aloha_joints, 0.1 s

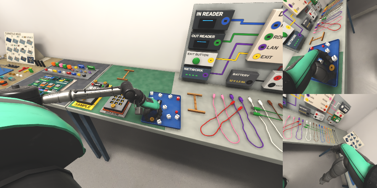R joints 118 106 -67 134 -89 103 -137, 289 -398 362, -1 1 -100, 94 -34 -1, 96, tips 15 -12 123, 21 106 124, 4 106 125, -13 107 122, -28 104 102. L joints 38 70 -53 115 70 -46 -2, 440 218 23, -1 -1 -100, -75 66 1, 30, tips 15 -24 125, 24 -69 125, 6 -70 125, -10 -40 66, -21 -39 59. Torso joints 320. Base. Camera 97 47 504, 64 43 -64, 54 -84 -3
[0.666, 1.229, -0.927, 2.007, 1.230, -0.800, -0.035, 0.31, 0.015, -0.024, 0.125, 0.024, -0.069, 0.125, 0.006, -0.070, 0.125, -0.010, -0.040, 0.066, -0.021, -0.039, 0.059, 2.060, 1.852, -1.170, 2.333, -1.551, 1.800, -2.389, 1.00, 0.015, -0.012, 0.123, 0.021, 0.106, 0.124, 0.004, 0.106, 0.125, -0.013, 0.107, 0.122, -0.028, 0.104, 0.102, 0.320, 0.000, 0.000, 0.000]

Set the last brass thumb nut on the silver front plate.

[0.661, 1.227, -0.929, 2.005, 1.223, -0.793, -0.033, 0.16, 0.015, -0.030, 0.125, 0.024, -0.058, 0.125, 0.006, -0.059, 0.125, -0.010, -0.040, 0.066, -0.021, -0.039, 0.059, 2.060, 1.853, -1.170, 2.333, -1.551, 1.800, -2.389, 1.00, 0.015, -0.012, 0.123, 0.021, 0.106, 0.124, 0.004, 0.106, 0.125, -0.013, 0.107, 0.122, -0.028, 0.104, 0.102, 0.320, 0.000, 0.000, 0.000]
